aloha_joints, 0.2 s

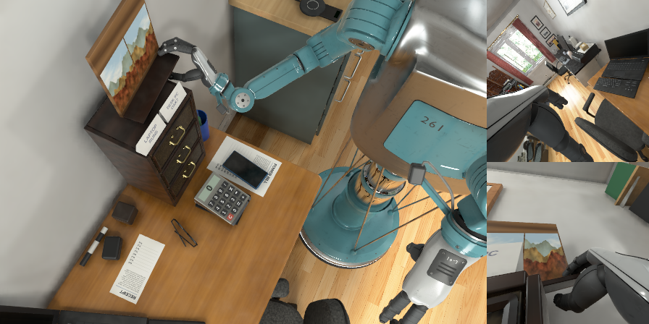R joints -29 13 36 100 81 65 -15, 171 -677 406, 49 -87 4, -61 -30 74, 37, tips 15 23 124, 21 72 125, 4 77 125. L joints 110 8 -81 90 71 -96 79, 472 -30 602, 0 0 -100, -100 0 0, 96, tips 15 12 123, 21 -106 124, 4 -106 125. Torso joints 474. Camera 633 -220 1222, -35 -17 -92, -45 89 0
[1.922, 0.134, -1.411, 1.563, 1.245, -1.677, 1.386, 1.00, 0.015, 0.012, 0.123, 0.021, -0.106, 0.124, 0.004, -0.106, 0.125, -0.498, 0.233, 0.631, 1.752, 1.418, 1.143, -0.263, 0.38, 0.015, 0.023, 0.124, 0.021, 0.072, 0.125, 0.004, 0.077, 0.125, 0.474]

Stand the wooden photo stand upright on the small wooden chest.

[1.922, 0.134, -1.411, 1.563, 1.245, -1.678, 1.387, 1.00, 0.015, 0.012, 0.123, 0.021, -0.106, 0.124, 0.004, -0.106, 0.125, -0.628, 0.258, 0.666, 1.749, 1.401, 1.097, -0.166, 0.38, 0.015, 0.022, 0.124, 0.021, 0.072, 0.125, 0.004, 0.075, 0.125, 0.474]
